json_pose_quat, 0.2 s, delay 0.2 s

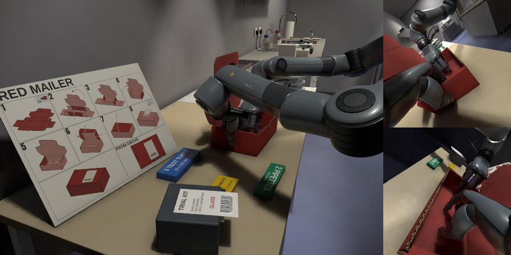R 555 -90 19, -1 0 -100, 18 98 0, 24, tips 17 18 124, 26 74 125, 6 44 75, -13 40 67. L 580 53 43, 0 -21 -98, 9 97 -21, 7, tips 16 -31 124, 24 -54 123, 6 -55 122, -14 -45 58. Base. Camera 353 868 404, 39 -85 -36, -91 -41 -1
{"right": {"position": [0.555, -0.090, 0.019], "rotation": [0.003, -0.092, -0.996, 0.000], "gripper": 0.024, "thumb": [0.017, 0.018, 0.124], "index": [0.026, 0.074, 0.125], "middle": [0.006, 0.044, 0.075], "ring": [-0.013, 0.040, 0.067]}, "left": {"position": [0.580, 0.053, 0.043], "rotation": [0.007, 0.045, 0.993, -0.108], "gripper": 0.007, "thumb": [0.016, -0.031, 0.124], "index": [0.024, -0.054, 0.123], "middle": [0.006, -0.055, 0.122], "ring": [-0.014, -0.045, 0.058]}, "base": [0.000, 0.000, 0.000]}

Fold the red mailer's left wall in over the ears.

{"right": {"position": [0.555, -0.093, 0.006], "rotation": [0.005, -0.093, -0.996, 0.003], "gripper": 0.026, "thumb": [0.018, 0.017, 0.124], "index": [0.026, 0.075, 0.125]}, "left": {"position": [0.582, 0.058, 0.075], "rotation": [-0.006, 0.034, 0.990, -0.139], "gripper": 0.013, "thumb": [0.016, -0.027, 0.123], "index": [0.024, -0.059, 0.122], "middle": [0.006, -0.059, 0.121], "ring": [-0.014, -0.045, 0.057]}}
